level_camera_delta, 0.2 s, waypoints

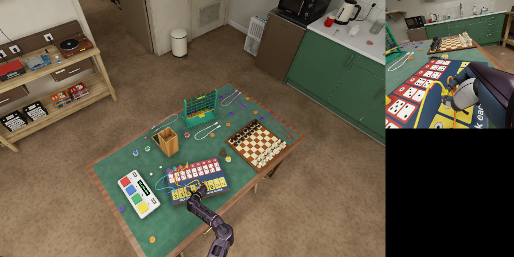R 46 1391 551, -23 66 72, 95 -2 33, 2, tips 11 28 104, 13 47 106, 5 38 53, -9 36 47, -18 35 43. Base. Camera 1472, 0 81 59, 100 0 0

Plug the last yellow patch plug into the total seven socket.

R500501500497500506498t502514495i502487495r500500500l501499501 B500500500
